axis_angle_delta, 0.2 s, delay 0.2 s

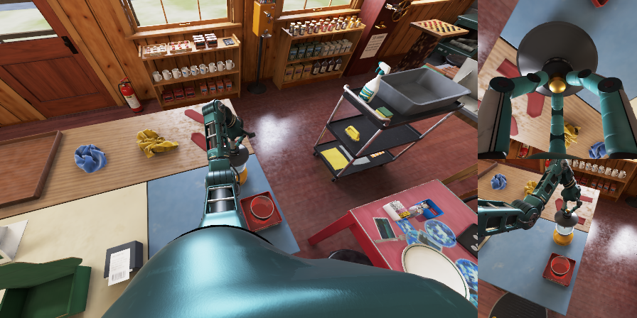R 606 -156 1082, 0 0 -100, -21 98 0, 29, tips 0 -24 152, 20 11 152, -19 11 152. Camera 99 -22 1710, 55 -18 -81, -31 -95 0

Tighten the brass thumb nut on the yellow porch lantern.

position: -0.1 -0.1 -0.1; rotation: -0.01 -0.01 1.00 49.1; gripper: 3.1; thumb: 0.0 0.0 0.0; index: 0.1 0.1 0.0; middle: -0.1 0.1 0.1
